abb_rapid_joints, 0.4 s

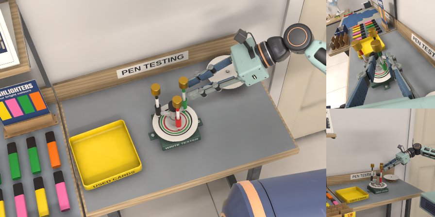R joints 62 101 97 95 -46 62 -64, 562 108 154, 7 89 -45, 100 -8 0, 28. Torso joints 309. Base. Camera -150 302 1159, 55 -8 -83, -23 -97 -6
MoveAbsJ [61.6,100.6,96.6,94.6,-45.7,62.2,-64.4], vmax, fine, tool0;
g_MoveTo 27.9;
Set_torso [309.2];
Set_base [0.0,0.0,0.0];

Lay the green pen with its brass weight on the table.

MoveAbsJ [60.5,101.3,96.5,95.5,-47.3,60.6,-63.1], vmax, fine, tool0;
Set_torso [310.4];
